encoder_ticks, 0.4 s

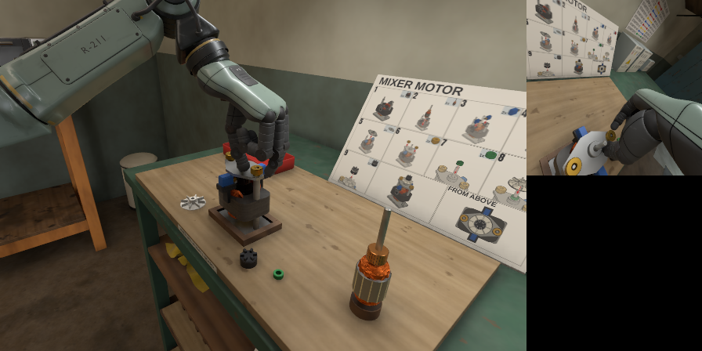R joints -18 19 101 -31 -97 48, 647 82 156, 0 0 -100, 76 -64 0, 14, tips 20 33 149, 21 80 150, 8 52 90, -13 49 80. Torso joints 726. Camera 524 -346 350, 27 86 -43, 96 -29 2
1848,2266,3195,1697,943,2589,14,20,33,149,21,80,150,8,52,90,-13,49,80,726

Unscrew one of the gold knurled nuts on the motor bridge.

1848,2265,3194,1698,945,2590,4,20,39,149,21,72,150,8,52,90,-13,49,80,726
